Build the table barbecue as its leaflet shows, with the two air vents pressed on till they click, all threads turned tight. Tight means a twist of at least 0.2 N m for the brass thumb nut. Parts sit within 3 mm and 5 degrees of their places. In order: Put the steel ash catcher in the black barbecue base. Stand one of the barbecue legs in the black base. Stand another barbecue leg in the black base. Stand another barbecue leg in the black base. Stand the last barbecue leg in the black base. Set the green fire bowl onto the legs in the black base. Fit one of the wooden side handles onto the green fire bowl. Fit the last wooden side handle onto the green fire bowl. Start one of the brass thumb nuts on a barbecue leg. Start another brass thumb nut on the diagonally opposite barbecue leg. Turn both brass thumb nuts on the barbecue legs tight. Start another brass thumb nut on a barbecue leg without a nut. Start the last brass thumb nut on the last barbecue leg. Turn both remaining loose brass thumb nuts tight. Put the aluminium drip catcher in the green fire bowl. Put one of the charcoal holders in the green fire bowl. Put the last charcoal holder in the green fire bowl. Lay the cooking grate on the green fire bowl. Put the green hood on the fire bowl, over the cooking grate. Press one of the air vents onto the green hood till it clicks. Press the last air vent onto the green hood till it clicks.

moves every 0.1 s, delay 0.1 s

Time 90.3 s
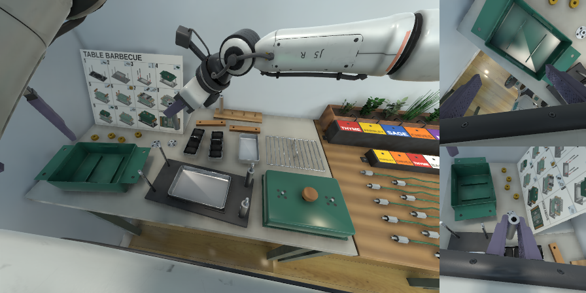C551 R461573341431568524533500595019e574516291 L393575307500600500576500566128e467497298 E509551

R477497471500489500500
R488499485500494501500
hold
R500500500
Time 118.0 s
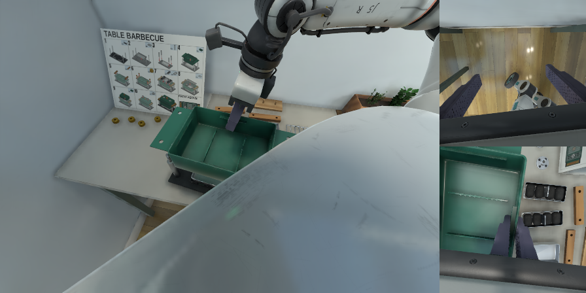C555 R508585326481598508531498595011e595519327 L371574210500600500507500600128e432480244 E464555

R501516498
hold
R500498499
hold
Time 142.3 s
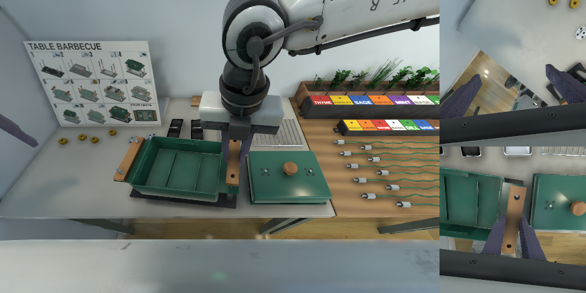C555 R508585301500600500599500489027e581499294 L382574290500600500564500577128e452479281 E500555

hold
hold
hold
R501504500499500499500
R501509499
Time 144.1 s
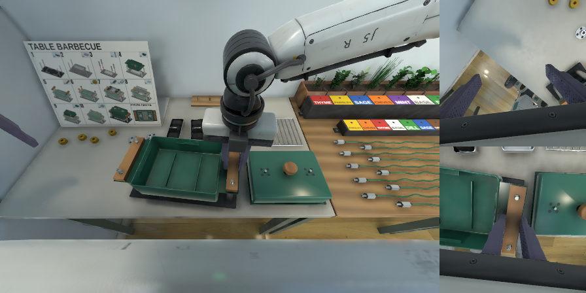C555 R509595300500600499599500489027e580503297 L382574290500600500564500577128e452479281 E500555

R500504500
R500502500
hold
L500500500
R500501500499500500510
R500501500499500500509
hold
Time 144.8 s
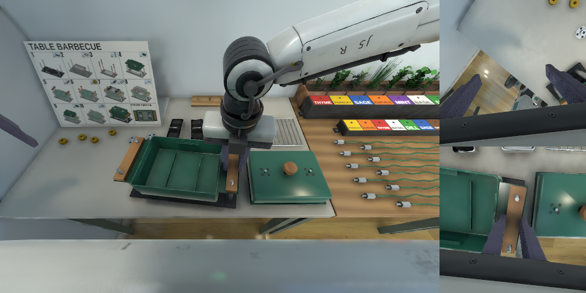C555 R509596301500600500599500489027e580504297 L382574290500600500564500577128e452479281 E500555

hold
hold
hold
R501498500 L500501502500500500460
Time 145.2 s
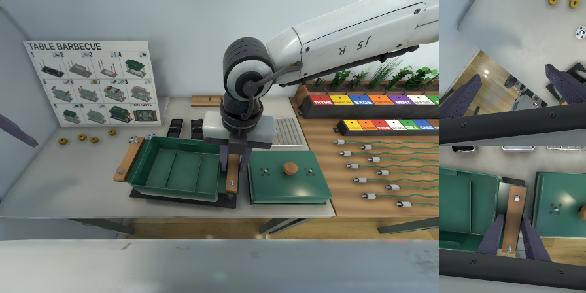C555 R509596300500600499599500489036e580504297 L382574290500600500564500577128e452479281 E500555

R504488501 L499509513500501500460
R511477503 L497518527500501500460
R526474508 L495527539500502500500
R542475512 L495532546
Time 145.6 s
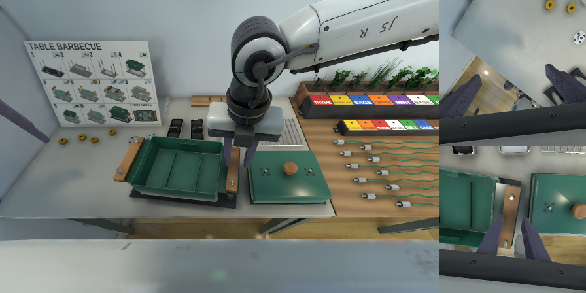C555 R513590301500600499599500489036e583503295 L382579298501600499565500576122e450482284 E500555

R550477514e545497475 L496534549501502501460
R551479515 L496534550501503501460
R552481515501500499500 L495535550501503500473
R553483515 L495536550501502500500
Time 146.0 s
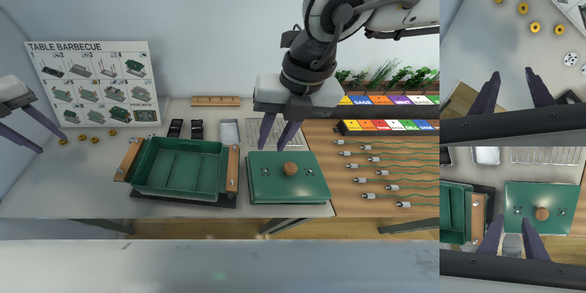C555 R534580308499600499599501489036e602502285 L380594320500600499568500573044e444495294 E500555

R553485515 L495536548501502501500
R551487515 L495535546502502501500
R542493512e519507480 L496532537
R531499509 L497526526501501500500
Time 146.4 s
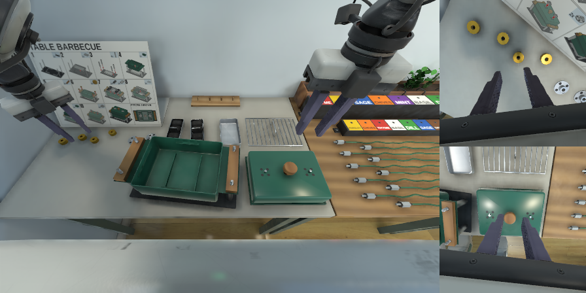C555 R556574314499600500599501489036e617507273 L378610339500600499570500571044e436511302 E500555

R516501505 L498514514
R505500502
hold
L500500500
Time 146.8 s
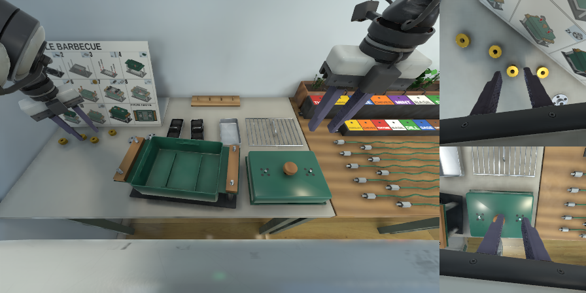C555 R562574316500600500599500489036e621508269 L377615344501600499571500571044e432519304 E500555

hold
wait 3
R499500501
hold
R500500500
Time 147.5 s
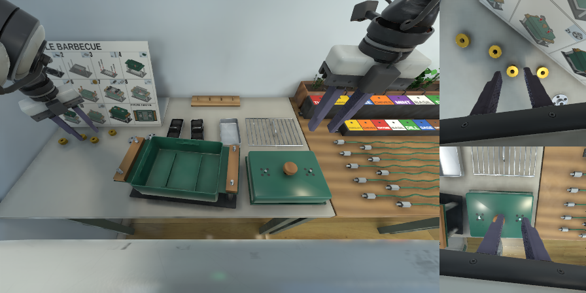C555 R562574316500600500599500489036e621508269 L377615344500600500571500571044e433518304 E500555

hold
L500505500
L500515499
L500520498500501501500
L500518499
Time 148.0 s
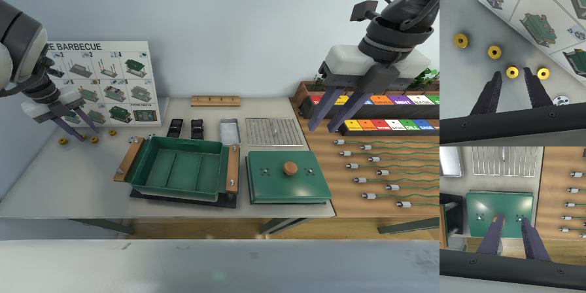C555 R562574316500600500599500489036e621508269 L377618344500600500571500571044e432520304 E500555

L500512500501500500460
L500506500501499500460
L500502500500500500460
hold
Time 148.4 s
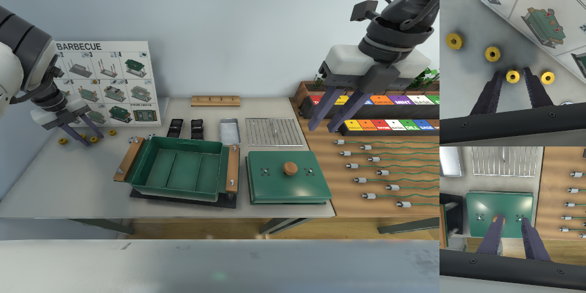C555 R562574316500600500599500489036e621508269 L377624344500600500571500571044e432523304 E500555

L500500500500500500471
hold
hold
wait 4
L501484498e502486498
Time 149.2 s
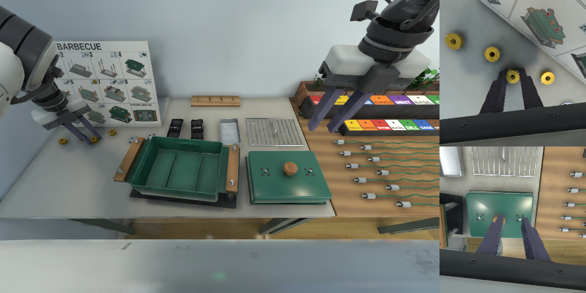C555 R562574316500600500599500489036e621508269 L377624344500600500571500570026e432523304 E500555

L502466495
L506452491
L508445487
L509441485
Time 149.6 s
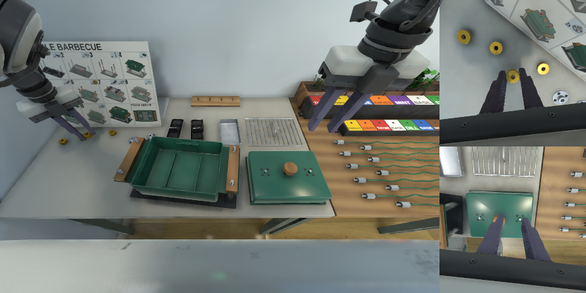C555 R562574316500600500599500489036e621508269 L379611342500600501571500570026e436514303 E500555

L509444483
L508456485
L507469488
L504484493
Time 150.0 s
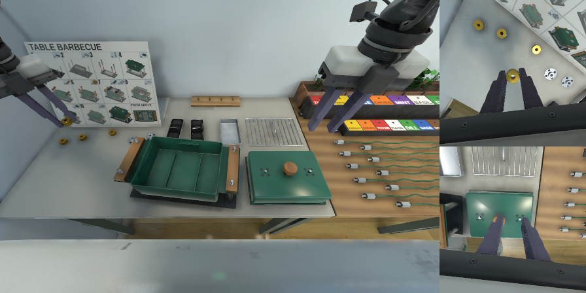C555 R562574316500600500599500489036e621508269 L382588335499600501571500570026e444499297 E500555

hold
hold
hold
hold
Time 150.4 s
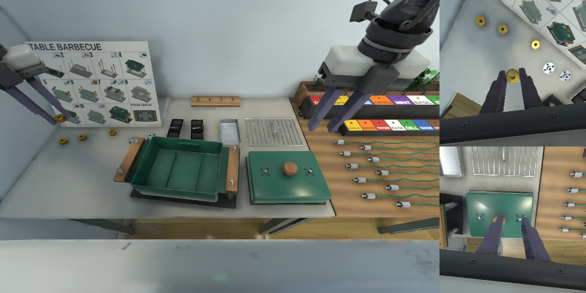C555 R562574316500600500599500489036e621508269 L383584334500600500571500570026e445497296 E500555

hold
L492501489496499502500
L484501476491497505500e499504502
L478498465487495507500
L474494457483494509500
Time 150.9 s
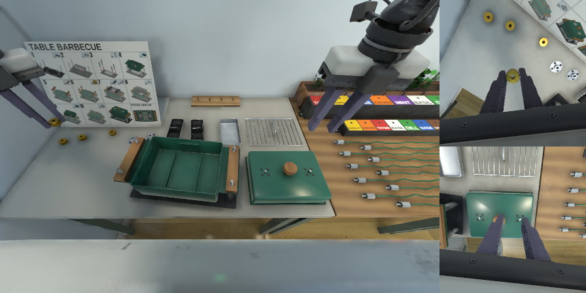C555 R562574316500600500599500489036e621508269 L380584328496600494570507571026e445498296 E500555

L473487450479492512500
L474479447477491514500
L478470449477490515500
L483463454478489516500
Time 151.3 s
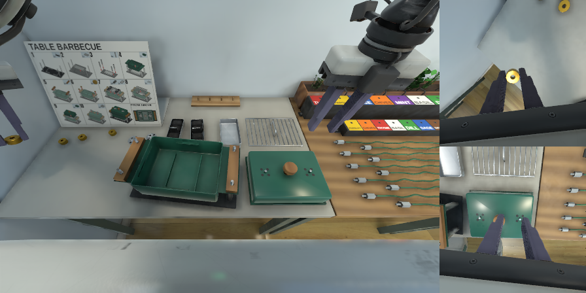C555 R562574316500600500599500489036e621508269 L368579308483592465557539572026e447504299 E500555

L489456461479488517500
L494452467480488518500e508516504
L500448474481489520500e510514503
L505446480482489521500
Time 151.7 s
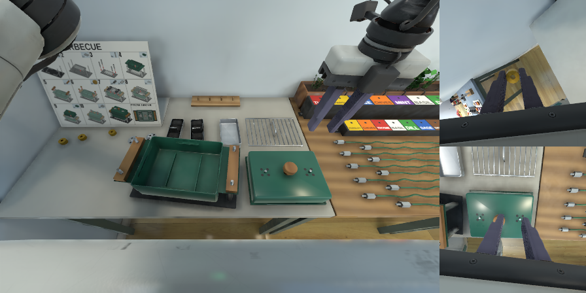C555 R562574316500600500599500489036e621508269 L363560290471570435531571563026e450511301 E500555

L509444487483490523500
L513444493485492524500
L518444499486493525500
L521444502487494526500e512514500
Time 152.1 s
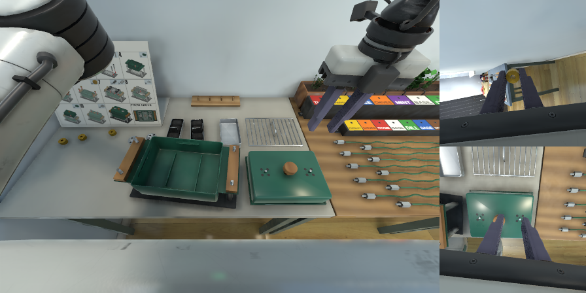C555 R562574316500600500599500489036e621508269 L367536284463540416495589545026e456519302 E500555

L522445505488496526500
L524446505489496527500
L524450501490494527500e500524503
L523455495491491526500
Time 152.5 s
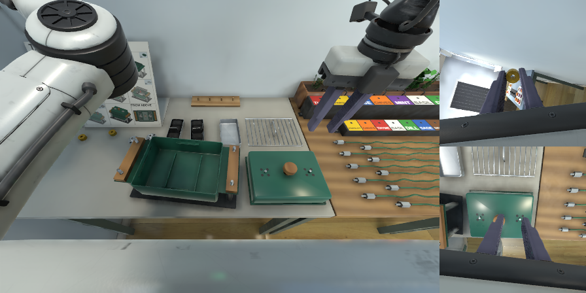C555 R562574316500600500599500489036e621508269 L377512285459508409456585528026e461525302 E500555

L523460490492488525500
Re500500500 L524464487493487525500e482522505
L525468488493486525500e474530505
L528473489494486525500e474525504
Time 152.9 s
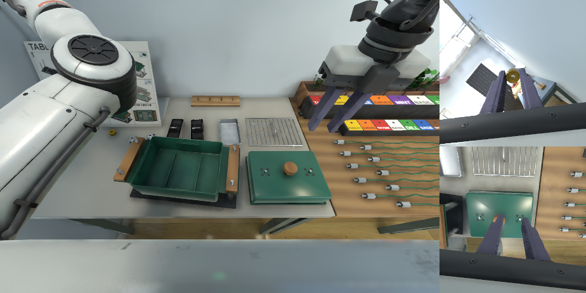C555 R562574316500600500599500489036e621508269 L387493282476485404423564509026e457534304 E500555

L530478490494486525500e479517502
L532482491494485525500e481512501
L534487495494485525500e480510501
L534491497494486525500e482510500
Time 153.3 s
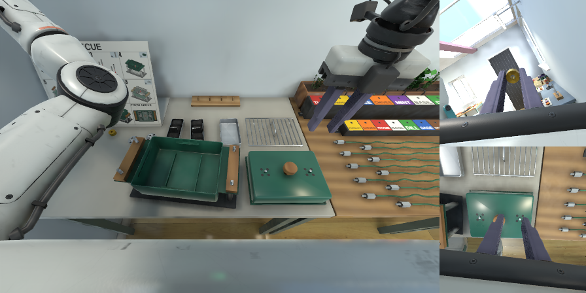C555 R562574316500600500599500489036e621508269 L400483277506472404406530486026e447543305 E500555

L535496499494487525500
L536501501494487525500
L536506503494487525500e471520496
L535510505494487525500e460527491
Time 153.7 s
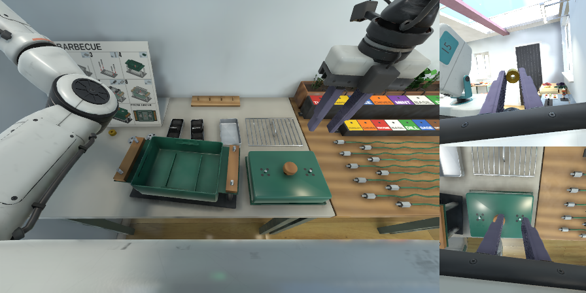C555 R562574316500600500599500489036e621508269 L416481277536472411407491466026e439548304 E500555

L534516507494487525500e455527487
L533521508493488526500e453523484
L532526510492489526500e452521480
L530530511492490526500e454516478
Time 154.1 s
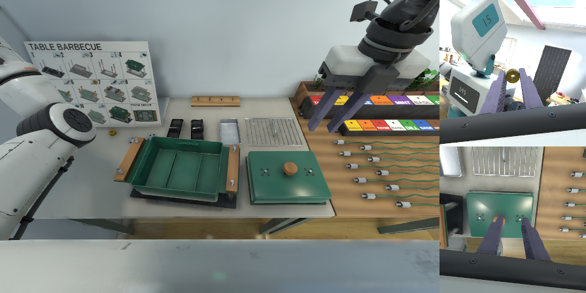C555 R562574316500600500599500489036e621508269 L431488280560483422425453452026e421559299 E500555

L528536510492491526500e459512477
L528541509492492526500e459508474
L528546508490494527500e462505474
L529549506489496527500e468502476
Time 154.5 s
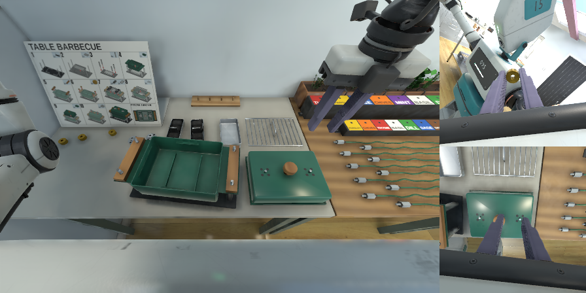C555 R562574316500600500599500489036e621508269 L444504284573501432457423453026e403565289 E500555

R500500500 L532550503490498527500e475497482
L534549499492499527500e482491490
L535544496496499528500e490486499
L534537494499499529500e499481509
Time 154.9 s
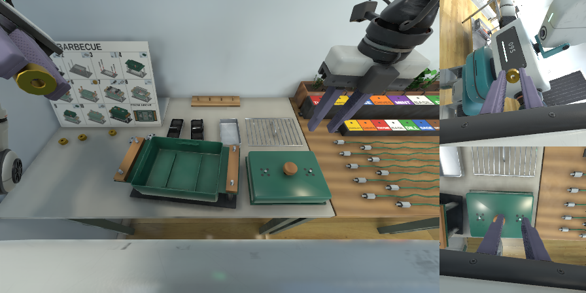C555 R562574316500600500599500489036e621508269 L458525285570521432494406465026e392564281 E500555

L533529493503498529500e502472514
L532523494506497528500e507469518
L531519496509495527500e510465519
L530516498511493526500e513461519
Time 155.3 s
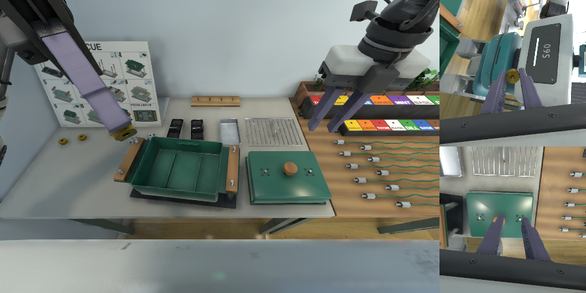C555 R562574316500600500599500489036e621508269 L472540282556550434535414464026e393554287 E500555

L527514499514491524500e517460518
L526513501515490523500
L525513503516489521500e524459515
L523515505517488520500e522455510
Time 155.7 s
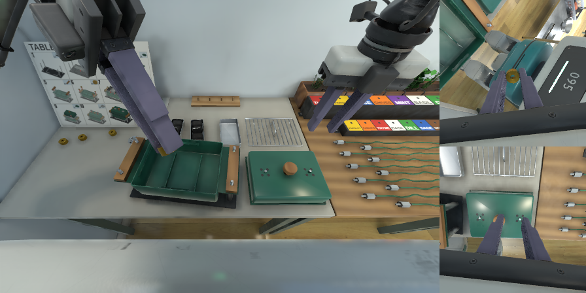C555 R562574316500600500599500489036e621508269 L484547282538579452569441457026e400538295 E500555

L520518508517486519500e526459508
L519521511518486518500e531466508
L518529515518486517500
L516538516517486516500
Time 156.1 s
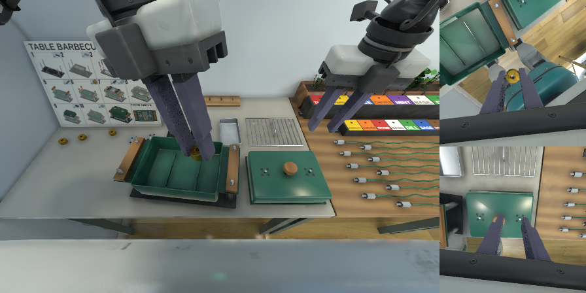C555 R562574316500600500599500489036e621508269 L493555285517597481589477462026e412520299 E500555

L515543513512489513500
L515544507507494508500
L517539500
L518531495
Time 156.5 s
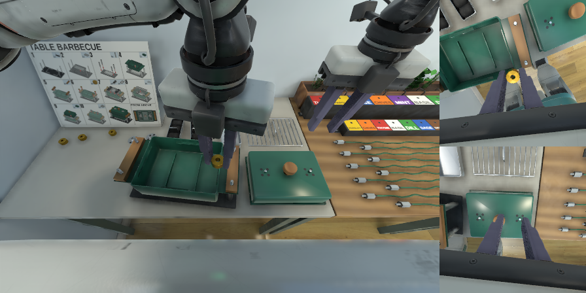C555 R562574316500600500599500489036e621508269 L500574291498600500597502475026e427517303 E500555

L516524493
L512518494499501499500
L506510496
L502503499
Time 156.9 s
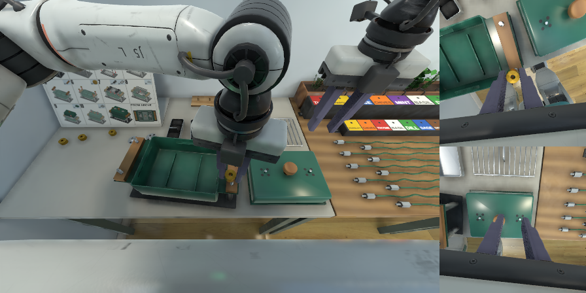C555 R562574316500600500599500489036e621508269 L507585288498600500597502474026e434523304 E500555

L500500500500500499500
hold
hold
L501503499
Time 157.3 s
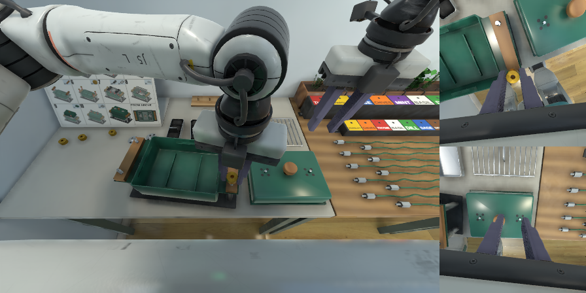C555 R562574316500600500599500489036e621508269 L507586288500600500597500474026e434523305 E500555

L501507499501500500500
L501509499
L500509499
L500505500
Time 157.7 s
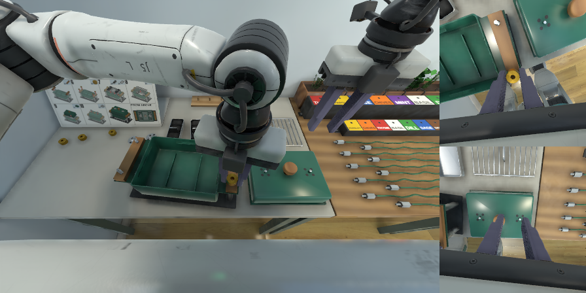C555 R562574316500600500599500489036e621508269 L507589288500600501597501474026e434524305 E500555

hold
L500500500
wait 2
L500503500
L500506500500502500500
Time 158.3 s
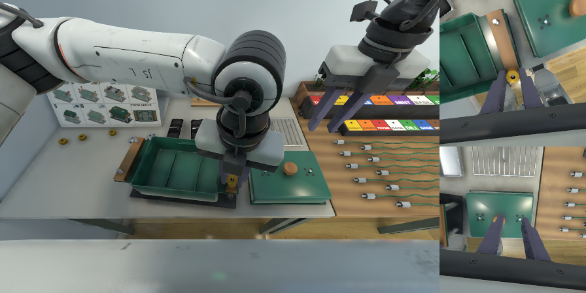C555 R562574316500600500599500489036e621508269 L507590288500600501597500474026e434525305 E500555

L500505500500512500500
L500502500500524500500
L500501500500529500500
L500501500500527500510
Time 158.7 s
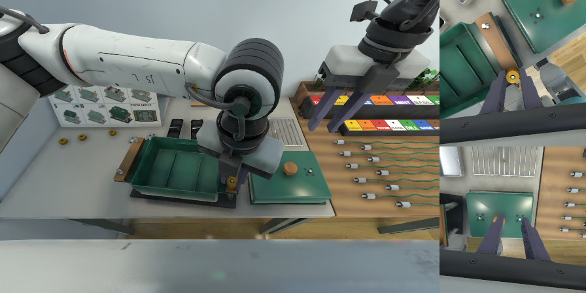C555 R562574316500600500599500489036e621508269 L508592288500600501588501452026e434527305 E500555

L500501500500517500500
hold
L500501500500501500500
L500500500
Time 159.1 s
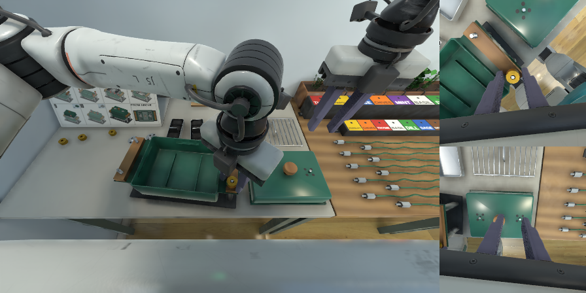C555 R562574316500600500599500489036e621508269 L508592288500600501576501435036e434527305 E500555

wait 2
L498486501500499500500
L494473503500496500500
L478472510500487500500
L459479517500477500508
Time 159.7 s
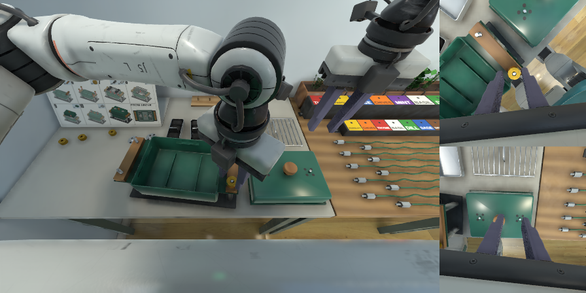C555 R562574316500600500599500489036e621508269 L506586288500600501578501437036e433524305 E500555

L448487521499472500500
L445493523499470500500
L445498523500469501500
L444500523500469501500
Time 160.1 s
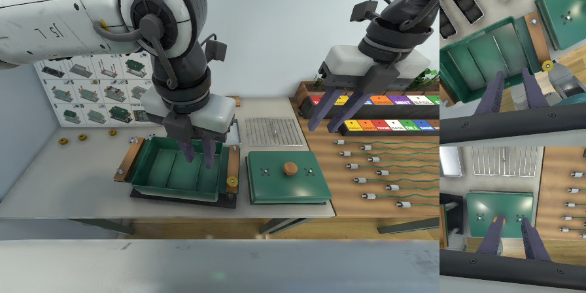C555 R562574316500600500599500489036e621508269 L486580297501600500596500472042e411522299 E500555

L444502523500469501500
L444504523500469501500
L445505523500469501500
L445506523500469501500
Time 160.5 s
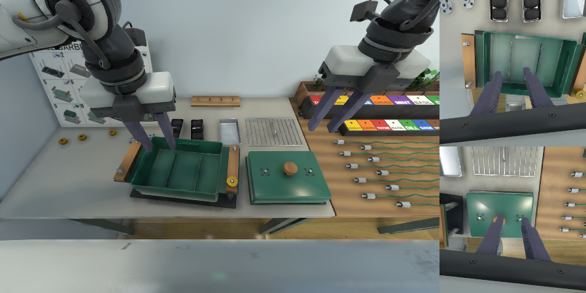C555 R562574316500600500599500489036e621508269 L461580307500600500598500519044e390525287 E500555

L445507523500469501500
L445508523500470501500
L445509523501470501500e481502474
L445510523501470501500
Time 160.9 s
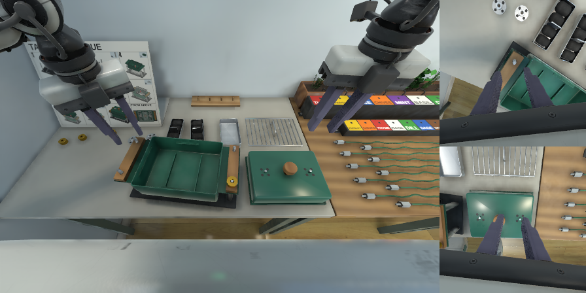C555 R562574316500600500599500489036e621508269 L437583317500600499579500562044e377529274 E500555

L445510523501470500500
L446512523500470500500
L446513523500470501500
L446514523501470501500
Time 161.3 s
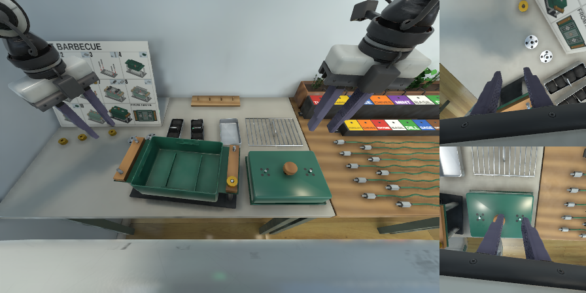C555 R562574316500600500599500489036e621508269 L413588327501600500543500590044e372530265 E500555

L447516522501470501500
L447518522501470501500
L449521522500471501500
L450523523500472501500
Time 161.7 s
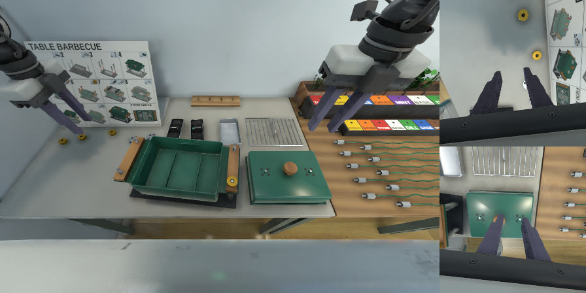C555 R562574316500600500599500489036e621508269 L389595337500600500498500600044e371533264 E500555

L453527522501474501500
L458531519501476501500
L470532514501483501500
L483529510501490501500
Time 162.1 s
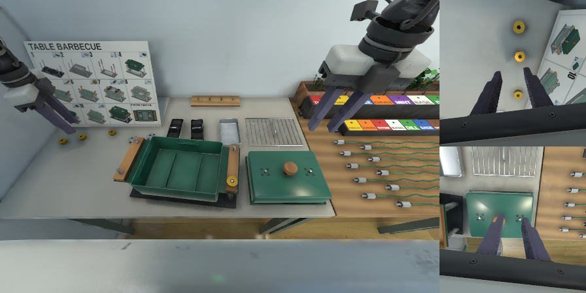C555 R562574316500600500599500489036e621508269 L368606345500600499458501591044e375537271 E500555

L494517505
L500506502
hold
hold
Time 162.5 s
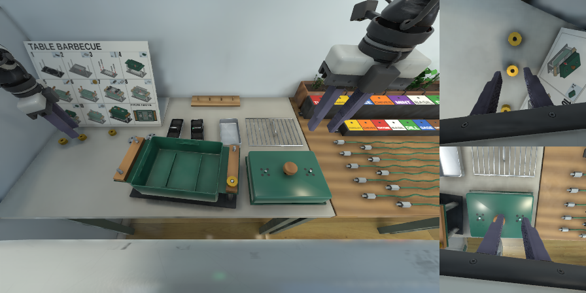C555 R562574316500600500599500489036e621508269 L363614347500600500450500587044e378540274 E500555

L501511500
L501521500e502504502
L501522500
L500515501501500500460
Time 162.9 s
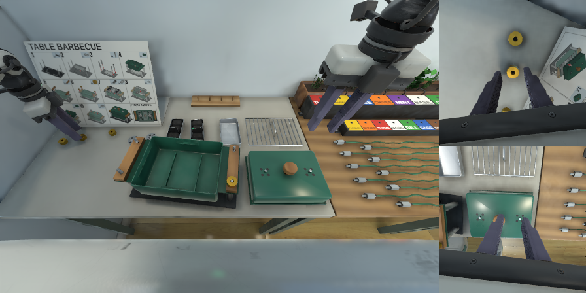C555 R562574316500600500599500489036e621508269 L364619347500600500450500587044e378541274 E500555

L501510500500500500460
L500505500500500500460
hold
hold
